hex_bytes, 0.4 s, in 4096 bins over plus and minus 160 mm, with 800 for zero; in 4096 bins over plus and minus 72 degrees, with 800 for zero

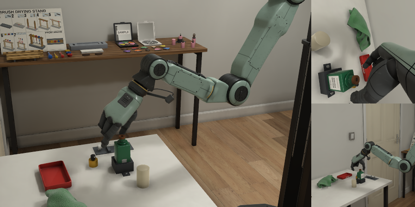R -124 567 1133, -32 91 27, -54 6 -84, 49, tips 19 9 149, 19 101 150, 8 53 89, -13 48 79. Camera 685, 1 37 93, 100 -2 0

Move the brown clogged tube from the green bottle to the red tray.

9BF7175707C65D383A9E48017F97FB8007F1801800800800800800800
